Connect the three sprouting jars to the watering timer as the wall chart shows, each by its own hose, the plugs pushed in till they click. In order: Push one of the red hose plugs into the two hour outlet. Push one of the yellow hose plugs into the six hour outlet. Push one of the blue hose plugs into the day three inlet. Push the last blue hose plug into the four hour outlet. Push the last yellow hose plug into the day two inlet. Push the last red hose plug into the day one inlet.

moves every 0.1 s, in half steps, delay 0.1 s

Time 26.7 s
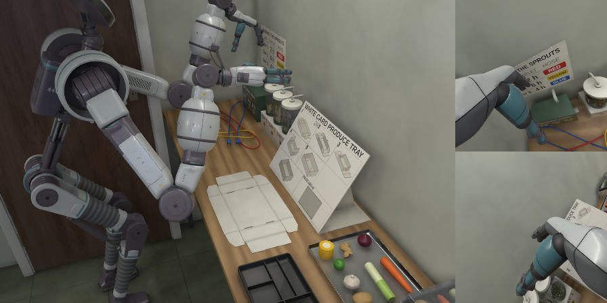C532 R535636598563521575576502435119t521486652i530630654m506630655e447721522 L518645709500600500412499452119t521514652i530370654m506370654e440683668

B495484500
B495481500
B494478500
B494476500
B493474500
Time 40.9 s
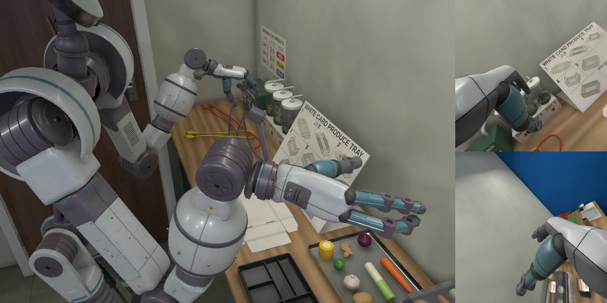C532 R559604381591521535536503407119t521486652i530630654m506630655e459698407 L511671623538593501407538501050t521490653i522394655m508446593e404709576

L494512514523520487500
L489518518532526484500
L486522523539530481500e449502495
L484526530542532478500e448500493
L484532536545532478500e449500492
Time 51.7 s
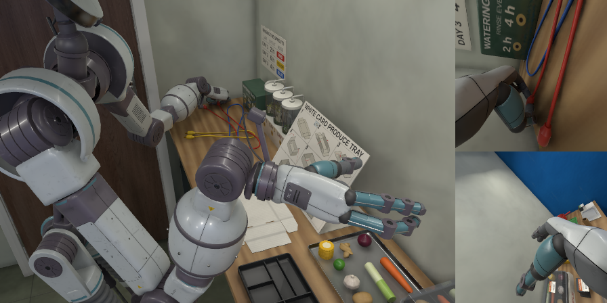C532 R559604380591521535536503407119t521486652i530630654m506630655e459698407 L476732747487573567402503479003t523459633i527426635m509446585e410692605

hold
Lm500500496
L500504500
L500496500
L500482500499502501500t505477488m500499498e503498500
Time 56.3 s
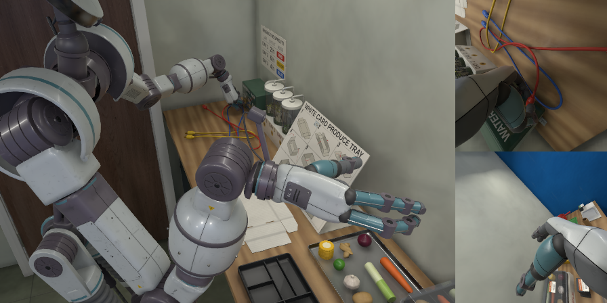C532 R559604381591521535536503407119t521486652i530630654m506630655e459698407 L506723728552565555480446582004t525460633i527426636m509444577e407664633

L503500500501502499500
L506500503
L508500503
L511498503499502499500
L513500502
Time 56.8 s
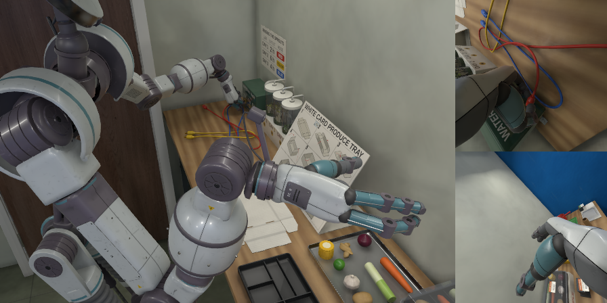C532 R559604381591521535536503407119t521486652i530630654m506630655e459698407 L508723728553564555480446582004t525460633i527426636m509444578e409663633

L511498503t501488495i502512494
L508498503t501486493i503514492
Lt501483492i503516491
Lt502481491i504518490
Lt502479489i504520488
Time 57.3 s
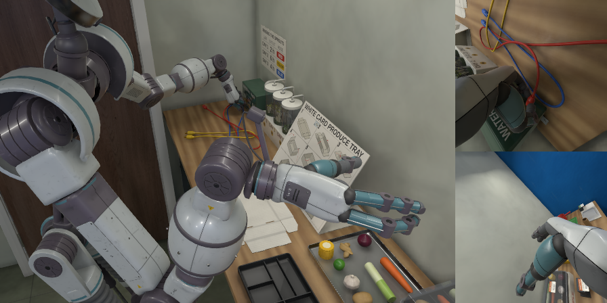C532 R559604381591521535536503407119t521486652i530630654m506630655e459698407 L509723728554564554481447582004t526460633i527426635m509444578e410663633

L508498503t502476488i505522486
L514498503
L518500502
L524498502
L530496503
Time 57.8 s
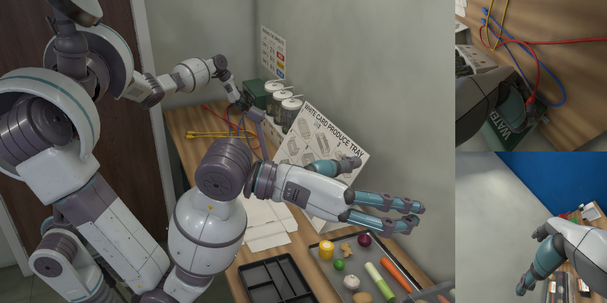C532 R559604381591521535536503407119t521486652i530630654m506630655e459698407 L510723728554564554481447582004t527460633i527426635m509444578e412662634

L532496503
L531496504
hold
L524498502
hold
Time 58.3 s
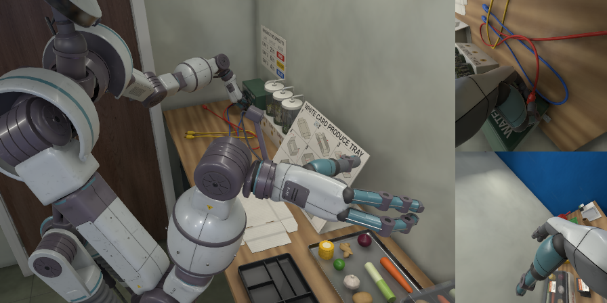C532 R558603381591521536536503407119t521486652i530630654m506630655e459698407 L512722729554564554481447582003t530458632i527427634m509444578e414662634

hold
L515498502
L507498502
L501500501
L499502501t498483492i503516492
L499502501t499494498i501506498
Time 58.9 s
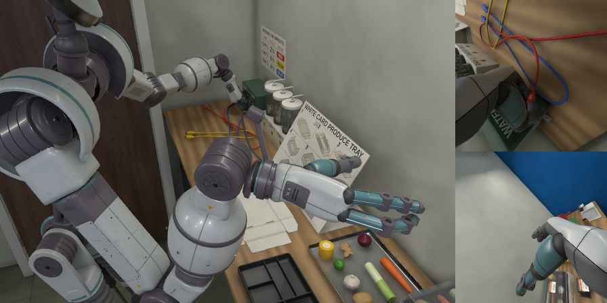C532 R559604380591521535536503407119t521486652i530630654m506630655e459698407 L512722728554564554481446582003t530458632i527427634m509444578e413662634

Lt501500500i500501500
Lt501501499i500500499
Lt501501499i500500499
Li500500499
Lt500503500i500498499
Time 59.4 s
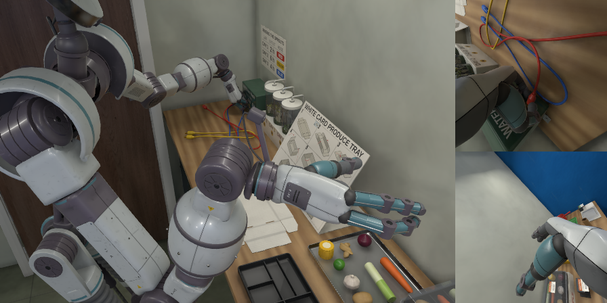C532 R559604380591521535536503407119t521486652i530630654m506630655e459698407 L511723729554564554481446582006t530461632i527425634m509444578e413662634

Lt498507502i499493500m500501504
Lt495508503i499491501m500502509
Lt495504501i499494501m500501510
Lt496500500m500501509
L496498498t497499499i500501500m500500506
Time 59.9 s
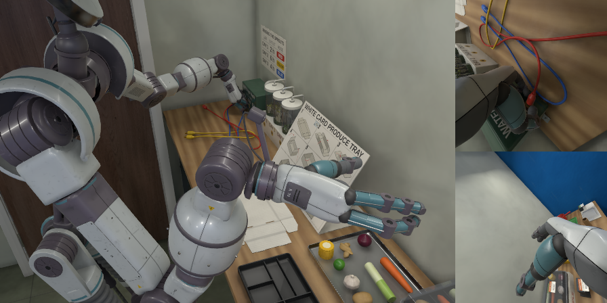C532 R559604381591521535536503407119t521486652i530630654m506630655e459698407 L511723729554564554481446582016t527467634i526416635m509446587e413662634

L490498495t497499499m500500504
L487500495i500501501
L487500495
L490500498t501500500
hold
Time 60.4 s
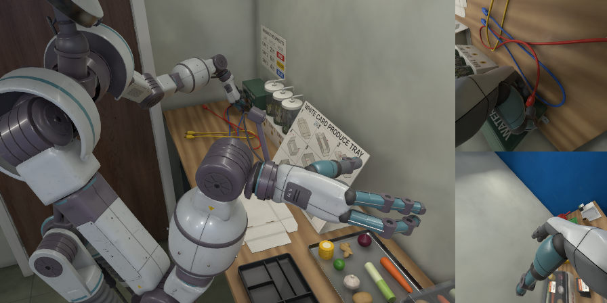C532 R559604381591521535536503407119t521486652i530630654m506630655e459698407 L509723728554564554481446582014t523466633i526417635m509446592e409663633

hold
hold
L504504502
L504506502t499499501i500502500
Lt500496501i501505500
L501502501i501505500
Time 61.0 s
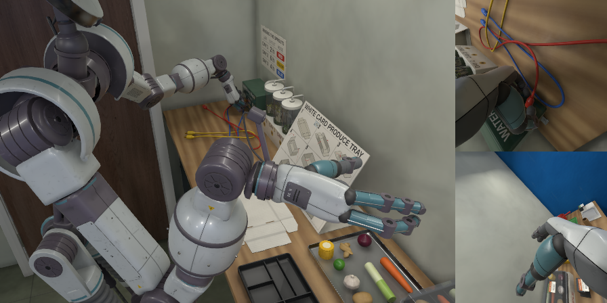C532 R559604381591521535536503407119t521486652i530630654m506630655e459698407 L509723728554564554481447582013t524466633i526418636m509446592e410663633

Lt500496500i501505500
Li501505500
Li501505500
Lt500503500i500501500
Lt501494496i501508496m500500499
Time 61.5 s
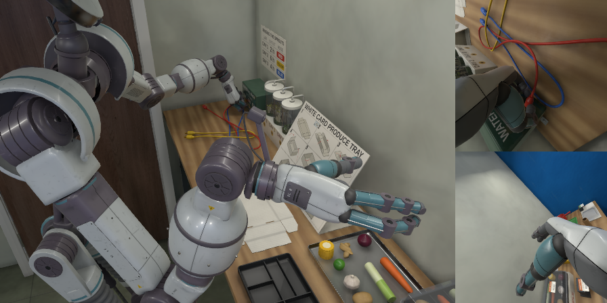C532 R559604381591521535536503407119t521486652i530630654m506630655e459698407 L509724728554564554481447582006t524462634i527426636m509446592e410663633

Lt502484492i503515491m500500496
Lt503477488i504521486
Li503519488m500500496
Lt503477489i503521488m500500496
Lm500500496
